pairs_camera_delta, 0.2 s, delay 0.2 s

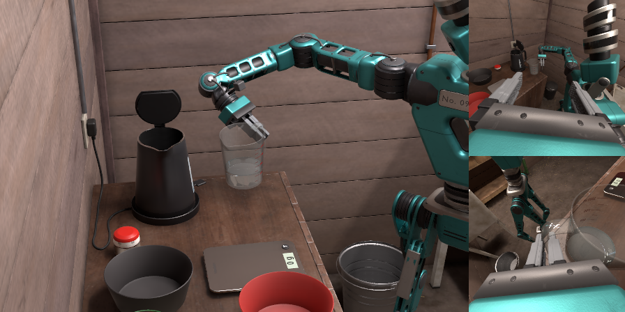R 75 -54 1939, 70 70 -14, -55 41 -73, 12. L 519 -202 1358, -65 -6 75, 73 -30 61, 94. Camera 975, -1 -89 -46

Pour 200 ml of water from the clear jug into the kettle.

R: position x=-7 y=-12 z=-68 rotation rx=-0.3 ry=+14.3 rz=+4.8 grip=-12 | L: position x=+0 y=+0 z=+0
